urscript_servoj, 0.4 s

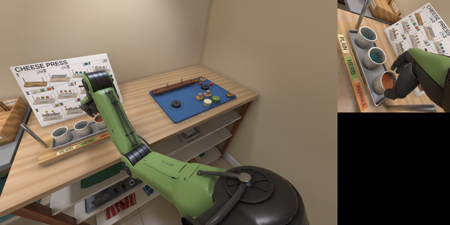R joints 52 -11 91 -106 -25, 643 -61 962, 7 -13 -99, 88 48 0, 53, tips 15 13 125, 24 81 126, 6 80 126, -10 41 62. Torso joints 588. Base. Head -38 41. Camera 117 -52 1352, 59 -46 -66, -61 -79 0
servoj([0.9036, -0.1940, 1.5912, -1.8498, -0.4338])
rq_move(114)
set_thumb([0.015, 0.013, 0.125])
set_index([0.024, 0.081, 0.126])
set_middle([0.006, 0.080, 0.126])
set_ring([-0.010, 0.041, 0.062])
set_torso([0.588])
set_base([0.000, 0.000, 0.0000])
set_head([-0.6608, 0.7206])

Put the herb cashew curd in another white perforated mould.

servoj([0.9280, -0.1936, 1.5881, -1.8705, -0.4294])
rq_move(110)
set_thumb([0.015, 0.012, 0.125])
set_index([0.024, 0.082, 0.126])
set_middle([0.007, 0.081, 0.126])
set_ring([-0.010, 0.041, 0.065])
set_head([-0.6584, 0.7217])
